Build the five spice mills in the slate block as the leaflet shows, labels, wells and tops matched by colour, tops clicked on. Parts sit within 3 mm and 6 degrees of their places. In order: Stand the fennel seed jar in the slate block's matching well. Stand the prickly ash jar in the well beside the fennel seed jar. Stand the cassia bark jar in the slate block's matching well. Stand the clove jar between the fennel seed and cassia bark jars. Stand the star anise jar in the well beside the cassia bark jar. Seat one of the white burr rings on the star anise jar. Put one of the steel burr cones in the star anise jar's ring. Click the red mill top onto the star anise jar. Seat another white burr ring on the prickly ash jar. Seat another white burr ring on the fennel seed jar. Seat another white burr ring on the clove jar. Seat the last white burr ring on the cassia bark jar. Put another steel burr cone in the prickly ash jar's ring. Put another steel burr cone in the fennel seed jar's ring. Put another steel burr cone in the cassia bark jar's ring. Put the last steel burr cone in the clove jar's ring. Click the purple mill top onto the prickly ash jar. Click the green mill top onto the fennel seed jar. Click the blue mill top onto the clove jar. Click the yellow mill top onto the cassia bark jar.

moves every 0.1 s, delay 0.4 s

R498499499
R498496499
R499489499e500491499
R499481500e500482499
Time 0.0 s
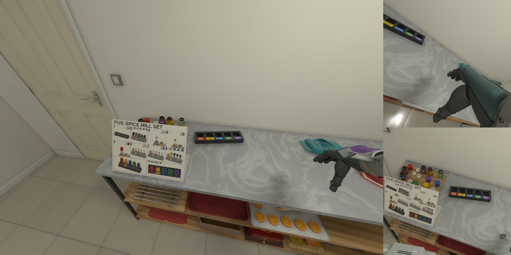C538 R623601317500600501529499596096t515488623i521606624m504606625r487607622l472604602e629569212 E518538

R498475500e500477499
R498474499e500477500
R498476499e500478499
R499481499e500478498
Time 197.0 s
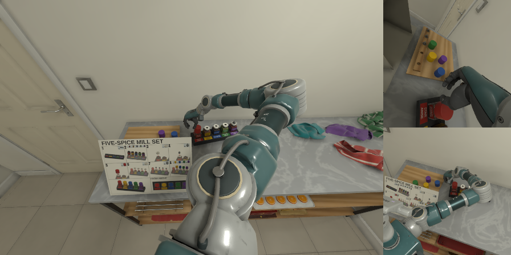C545 R496639390502600503404501529020t515530624i524564626m506565625r490541566l479539560e569551333 E430545

R450509484499486500500
R450510484500486500500
R450512484500486500500
R450512484500486500500
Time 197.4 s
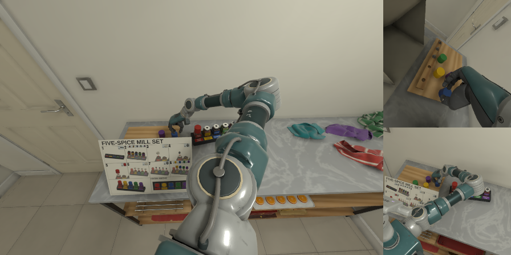C545 R472644383502600502400502505020t515530624i524564626m506565625r490541566l479539560e557555342 E430545

R451511484500486500500
R453511484500486500500
R462509487499487500500
R472508490499489500500
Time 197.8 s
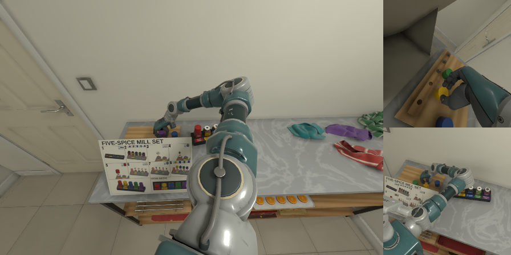C545 R453648377502600502401502487020t515530624i524564626m506565625r490541566l479539560e538558349 E430545

R481509492500493501500
R487510494
R493506496
hold
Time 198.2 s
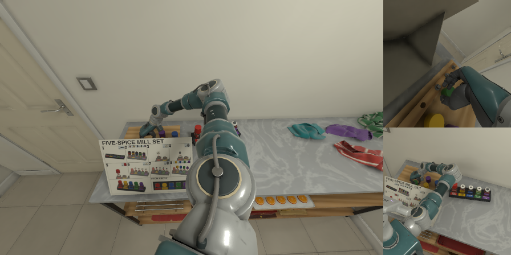C545 R436654372502600502406503467020t515530624i524564626m506565625r490541566l479539560e521562351 E430545

hold
hold
R501499499
R501501499
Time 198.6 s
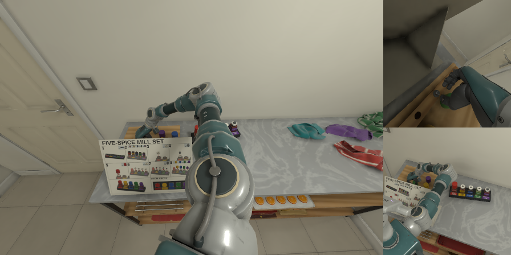C545 R433656371502600502406502466020t515530624i524564626m506565625r490541566l479539560e517564351 E430545

R501509498
R501517497501500500500
R501520497
R500518498
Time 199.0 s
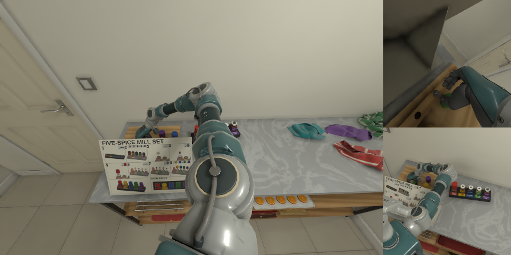C545 R433657371501600502406502466020t515530624i524564626m506565625r490541566l479539560e517564351 E430545

R501511499
hold
hold
hold
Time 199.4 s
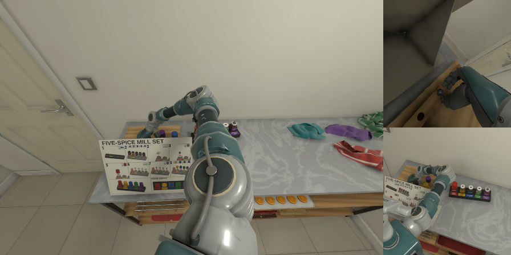C545 R433665371502600503406503466020t515530624i524564626m506565625r490541566l479539560e514568351 E430545

hold
hold
R501498498
R502498498
hold
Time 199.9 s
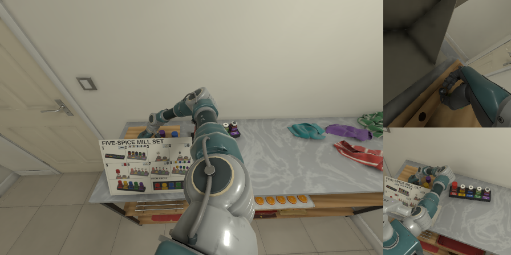C545 R433665371502600503406502466020t515530624i524564626m506565625r490541566l479539560e513569351 E430545

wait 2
Rt500505500i500494500m500496501
R501500498
Rt500505500i500494500m500495500
Rt500505500i500494500m500494500
Rt500504500i500494500m500494500
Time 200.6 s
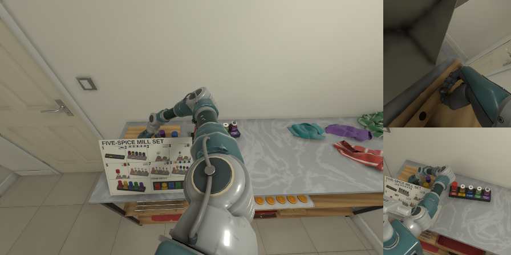C545 R433665371501600503406502466019t515530624i524564626m506565625r490541566l479539560e514569351 E430545

Rt500500499i500498499m500494500
Rt500502499i499496499m500499499
R501498498t501508498i499495498m500498498l500500499
Rt502513497i499493498m500497498r500500497l500500497
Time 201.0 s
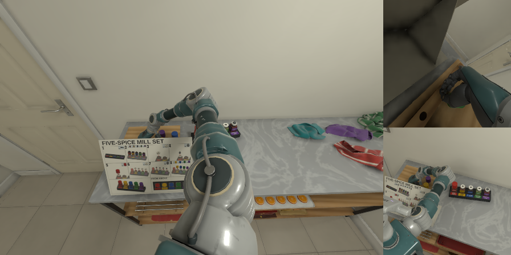C545 R433665371501600503406502466006t515536625i524556627m506557626r490541566l479539560e514569351 E430545

R501497499i499494498
R500497499m500496498r500500497l501500497
R500497498t501509497i498493498m500495498r500500497l501501497
R500496498
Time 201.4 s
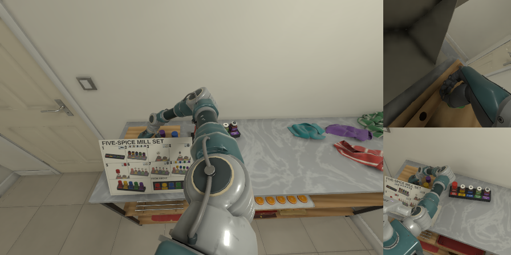C545 R434665371502600503406502466004t514536624i524555626m506556625r490541565l479539559e514569351 E430545

R501495499r500500497l500500498
R501492499l500500498
R501484498t502510497m499496498r499501497l500500498
R502475499e507487502
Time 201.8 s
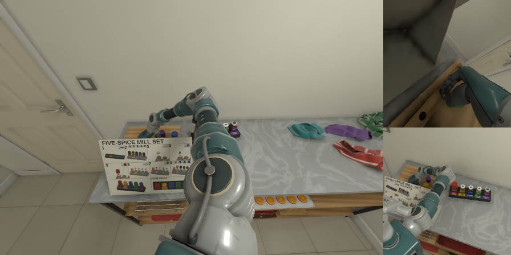C545 R433665371502600503406502466003t515537624i525555626m507556625r490541561l479540555e514568351 E430545

R506468500
R512466502500501500500r500501499l500501499
R521473504500506500500
R530481507500512500500
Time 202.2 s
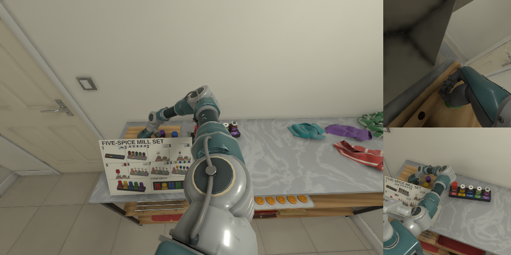C545 R434658371501600503406502466003t515537624i525554626m506556625r490541558l479540552e517565351 E430545

R541485510500515500500r500501499l500501499
R548485513501517500500
R551485513501517499500
R552485513500517499500t502511496i498493497m500496498
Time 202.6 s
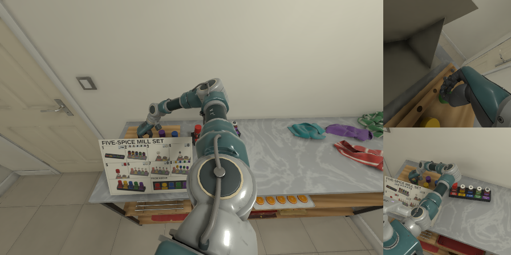C545 R442647373501600503403502474003t515537624i525554626m506556625r490542557l478541552e529559351 E430545

R551486513500517500500t502512496m500495498
R551486513501517500500t502513496i497492497e540495480
R552487513501517500500e537496478
R552489514500518500500
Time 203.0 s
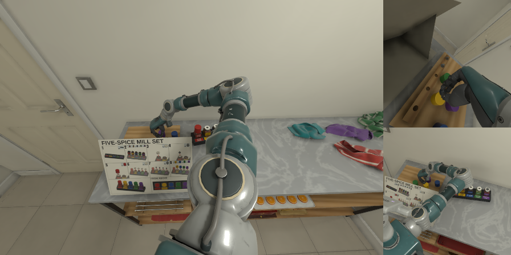C545 R460641379502600503400502496003t515537624i525554626m506556625r490543556l478542551e550556345 E430545

R552491514500518499500t502509497i498493497m500496498
R552492514500517499500
R552493514501517500500
R552494514501518500500
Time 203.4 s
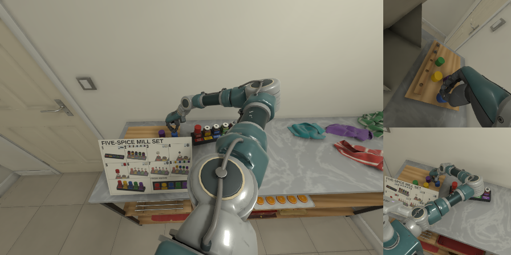C544 R485636387502600503403502525003t514538624i524555626m506556625r490543556l478542551e566553336 E430545

R552496514500518499500
R552498514500518499500
R552500515501517500500
R552501514501517500500
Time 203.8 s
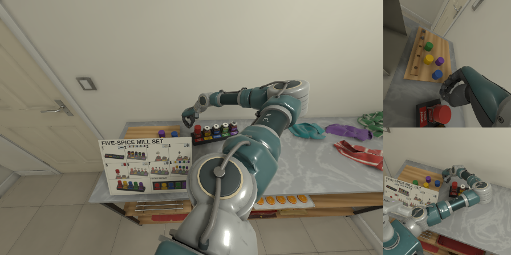C544 R507633394503600503413501549003t514537624i524555626m506556625r490543556l478542551e577549326 E430545

R551502514500518500500
R551502514500518499500
R551502515501518499500
R548502514501517499500
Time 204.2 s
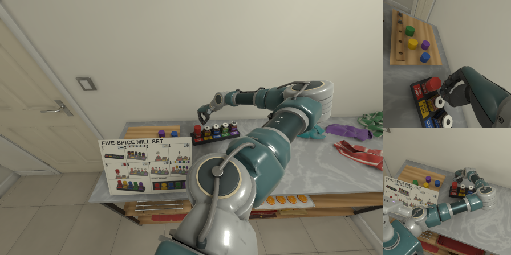C544 R527633400504600502426501568003t515537624i524555626m506556625r490543556l478542551e582548320 E430545

R539503511501515500500
R527504507501511500500
R516510504500506499500
R509514502
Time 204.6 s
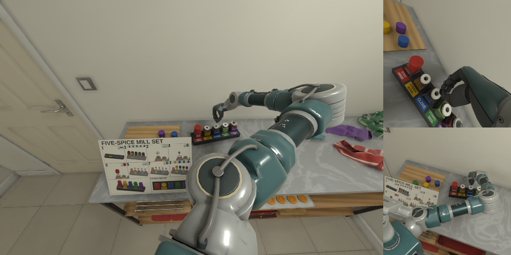C544 R550634407504600501447501585003t515537624i524555626m506556625r490543556l478542551e585548317 E430545

R503510501
hold
hold
hold
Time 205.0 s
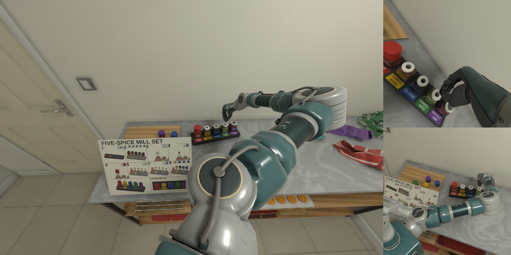C544 R561638410504600501459501591003t515537624i524555626m506556625r490543556l478542551e584551317 E430545

hold
R498500499
R497500499
hold
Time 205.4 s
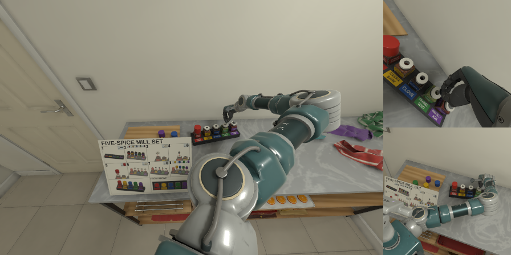C544 R562640411505600501459501591003t515537624i524555626m506556625r490543556l478542551e584551317 E430545

R497499499
hold
hold
R498503499501501500500
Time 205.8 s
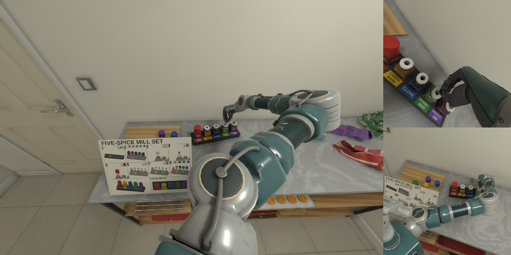C545 R561640411505600501459501591003t515537624i524555626m506556625r490543556l478542551e584551317 E430545

R497506499501501501500
R497507499
R498506499
R499505499
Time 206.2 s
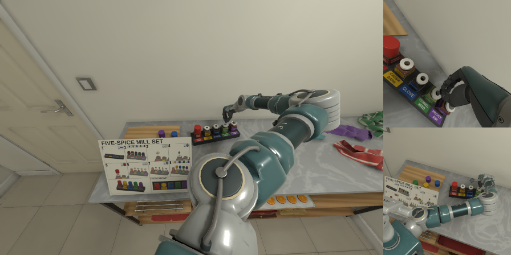C544 R561640411505600501459501591003t515537624i524555626m506556625r490543556l478542551e584551318 E430545

R499505498
R499505498
R498505499
R498505499
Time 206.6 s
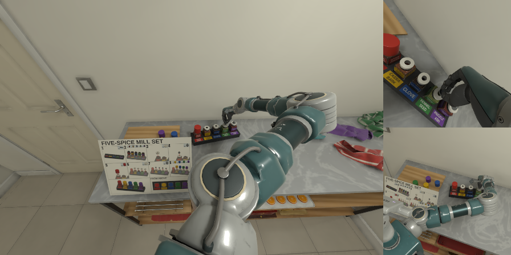C545 R561644411504600502460500591003t515537624i524555626m506556625r490543556l478542551e584554318 E430545

R498504499
hold
hold
Rt501505498i500497499m500498499
